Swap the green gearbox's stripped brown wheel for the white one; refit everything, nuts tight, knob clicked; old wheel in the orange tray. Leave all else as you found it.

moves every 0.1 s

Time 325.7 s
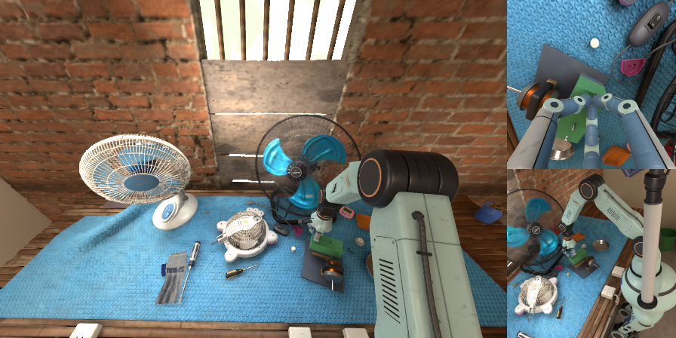C537 R571677363500600500531500595000t500491645i506506645m494504644e562548310

R499499500500445500500
R499500499500446500500
R500500499500445500500i489490492
R500499499500445500500
R500499499500445500500
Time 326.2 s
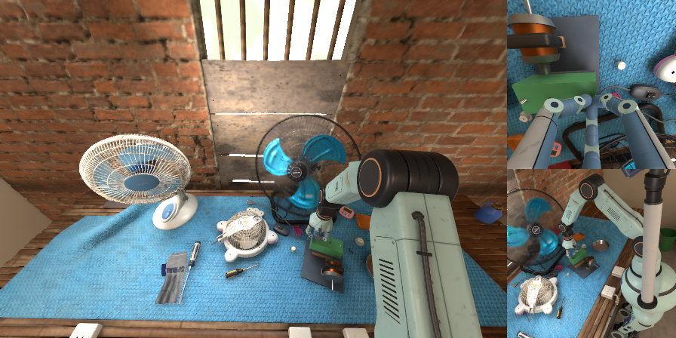C537 R570677363500600500441500581000t500492645i506506645m495504644e562547310

R500500499500446500500
R500500499500445500500
R500500499500445500500
R500500500500445500500i490490493
R501499500500446500500
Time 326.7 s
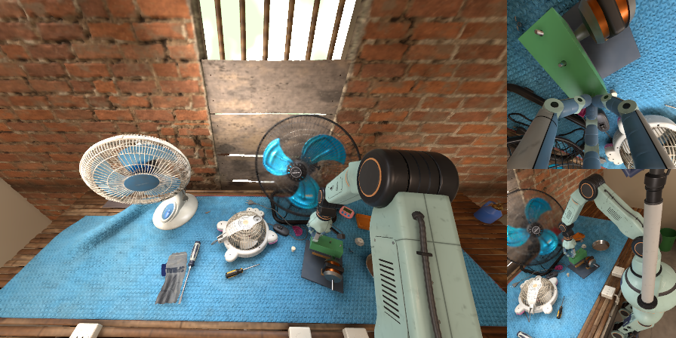C537 R570677363500600500402500480000t500491645i506505645m495504644e561547310

R501499500500446500500
R501500500500449500500
R501500500501468500500t500507496i491491493m510494493
R500500501501489500500i492491494m509494494
hold
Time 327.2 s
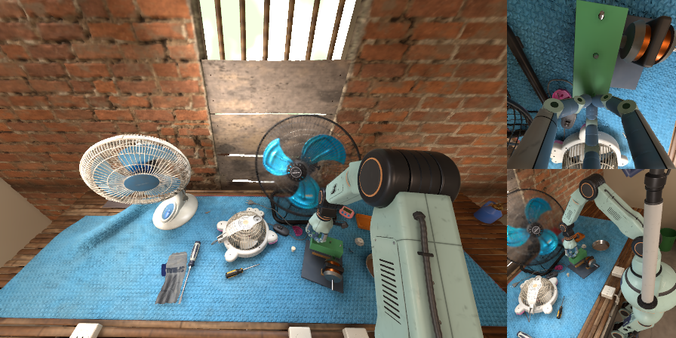C537 R570677362500600500430500428000t500491645i506505645m495504644e562547310

hold
R501499502t500504498i496495497m505497497
Rt500501500i499500500m501500500
Rt500498500i502501500m498501500
R501500502500504500500t500496500i503501500m496501500
R501500501500523500500t500488500i510504499m490504500
R501500501500544500500t500489501i513504500m487505501
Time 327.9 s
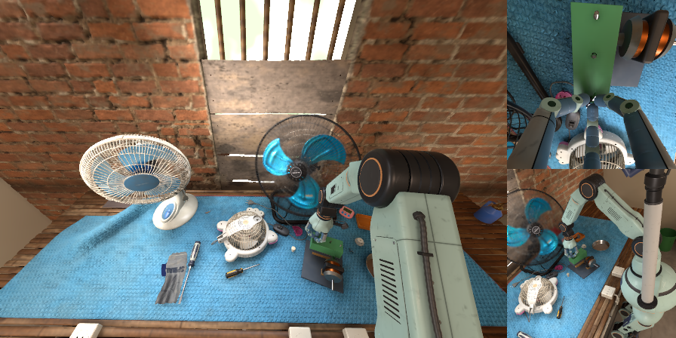C537 R571677363500600500420500439009t500486645i510508645m491507644e562547310

R500500500500553500500m486505502
R500500500500554500500t500497501i505502501m487504502
R500500500500555500500i501500501m493502502
R500500500500554500500t500499501m500500501
R500501500500555500500m504499500
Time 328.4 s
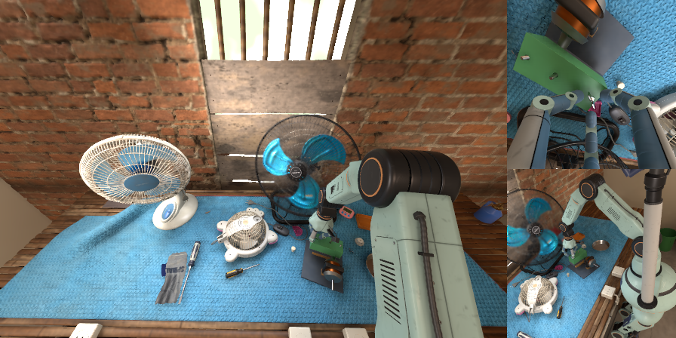C537 R571677363500600501403500526032t500478646i520512646m476513647e562547310

R500501500500555500500m504498500
R500500500500553500500
R500499500500553501500
R500500500500555501500
R500500500500555500500
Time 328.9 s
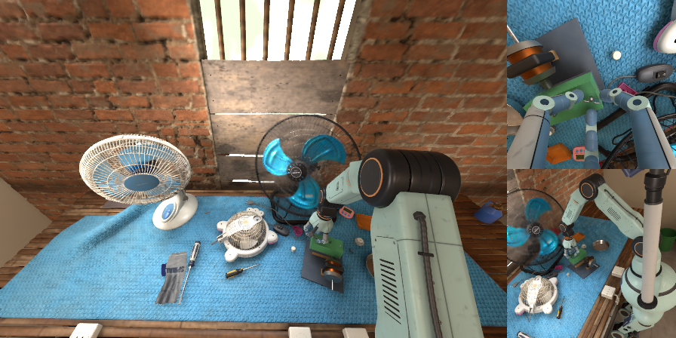C537 R571677363500600501484499599029t500478647i520511646m480511647e562547310

R500500500500554500500
R500500500500555500500
R500500500500554500500
R500500500500550500500
R500500500500531500500
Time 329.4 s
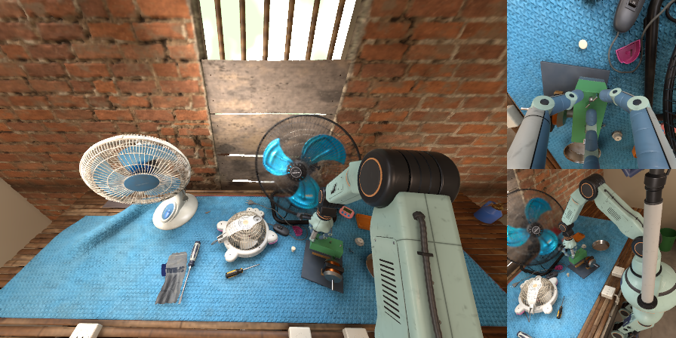C537 R571677363500600500575500566029t500478647i520511646m480511647e562547310

R500500500500511500500
hold
hold
R501500500500498500500t500511500i490494500m510494500
R501500501t500504499i497498499m504498499
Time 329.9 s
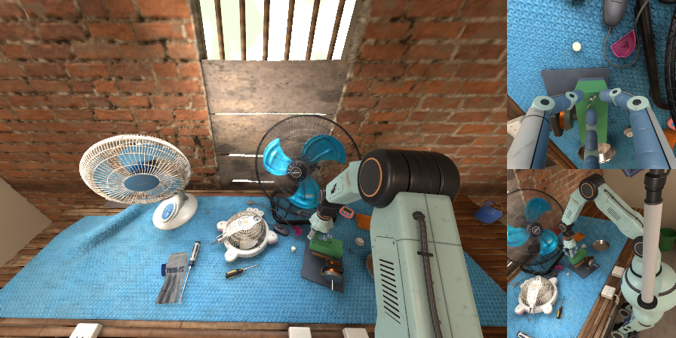C537 R571677363500600500580500559026t500480647i518510647m482510647e562547310

R501500501500498500500t500508497i491495496m510495496
Rt500505500i495498500m505497500
R500501500t500503501i498499501m502499501
R500501500500497500500t500502501i499499502m501499502
R499500500500478500500t500502499i498498499m503498499
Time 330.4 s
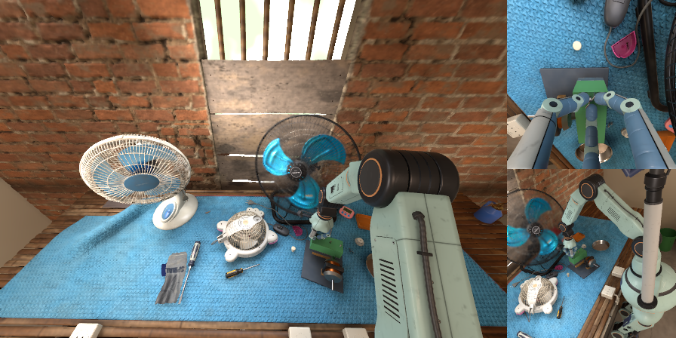C537 R571677363500600500578500562010t500488647i511507646m489506647e562547310

R499500500500457500500t500507496i492495495m509495495
R499500500500447500500t500512494i486490491m515492491
R499500500499445500500t500512494i485489490m514492491
R499499500499446500500i489491493m511493493
R499499500500447501500i491491494
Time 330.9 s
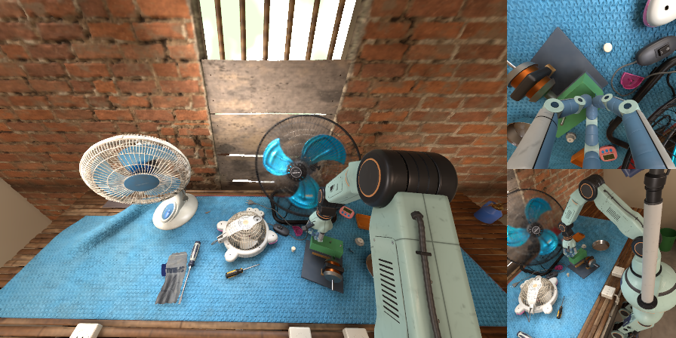C537 R571677363500600500506500600000t500492645i506506644m494504644e562548310

R499499500500447501500m511492493
R499499499500446500500
R499500499501447500500
R500500499501445500500t500508496i493492495m509493494
R500499499500447500500i494493495m508494494
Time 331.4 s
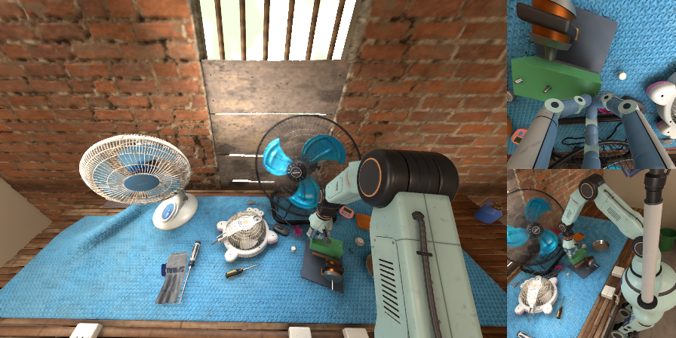C537 R570677363500600501412500548000t500492645i506506645m494503645e561547310

R500500499500447500500t500507497i495493496m507494495
R500500499500447500500i496494496m507495495
R500500500500446500500t500505497i498496498m504496497
R501500500500446500500t500504498i500497499m502497498
R501500500500450500500
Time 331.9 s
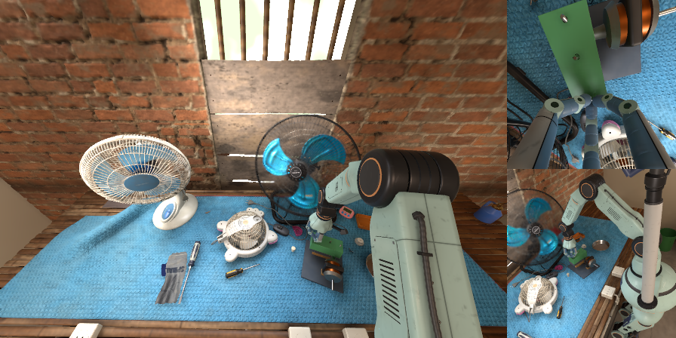C537 R570677363500600500413500451001t500491645i507507645m494504645e561547310

R500500500500468500500t500506497i497494498m505495497
Rt500507496i495493496m507494495
Rt500508496
R500500501500500500500
Ri496494497m506494496
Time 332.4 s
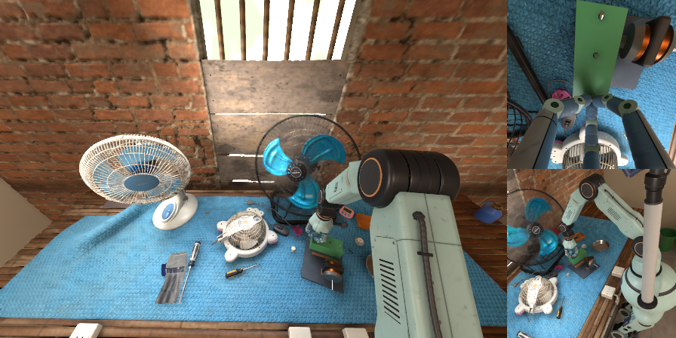C537 R570677363500600500430500428000t500491645i507506645m494504644e561547310

Rt500505497i497495498m504496497
Rt500502499i499498499m501498499
R501499502t500499500i501500500m499500500
Rt500497500i503501500m497501500
R501500501500504500500t500495500i505502500m496502500
R501500501500523500500t500488501i512504501m488506501
